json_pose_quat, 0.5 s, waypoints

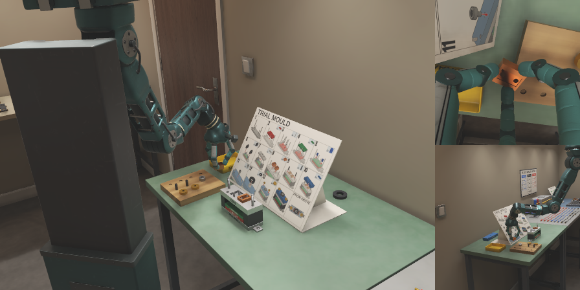R 539 -110 80, -1 0 -100, -48 88 1, 29, tips 0 -21 151, 21 12 152, -20 12 152. Base. Camera -784 -503 746, 88 26 -39, 26 -96 -7
{"arm": {"position": [0.539, -0.110, 0.080], "rotation": [0.007, 0.249, -0.969, -0.003], "gripper": 0.029, "thumb": [0.000, -0.021, 0.151], "index": [0.021, 0.012, 0.152], "middle": [-0.020, 0.012, 0.152]}, "base": [0.000, 0.000, 0.000]}

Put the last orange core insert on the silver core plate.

{"arm": {"position": [0.534, -0.109, 0.084], "rotation": [0.003, 0.249, -0.969, -0.002], "gripper": 0.015, "thumb": [0.000, -0.012, 0.148], "index": [0.003, 0.006, 0.144], "middle": [-0.001, 0.005, 0.144]}, "base": [-0.123, 0.000, 0.004]}
